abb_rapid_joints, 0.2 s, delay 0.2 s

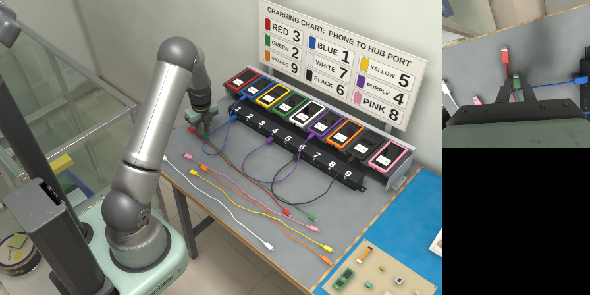R joints -14 44 20 102 -17 34 -39, 501 271 849, 1 8 -100, 99 -16 0, 24. Torso joints 535. Base. Camera -172 -628 1879, 45 54 -71, 72 -69 -7
MoveAbsJ [-14.1,43.8,19.6,102.2,-17.0,34.0,-38.8], vmax, fine, tool0;
g_MoveTo 24.3;
Set_torso [534.8];
Set_base [0.0,0.0,0.0];

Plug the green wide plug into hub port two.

MoveAbsJ [-13.7,44.6,19.1,103.0,-17.5,32.4,-39.0], vmax, fine, tool0;
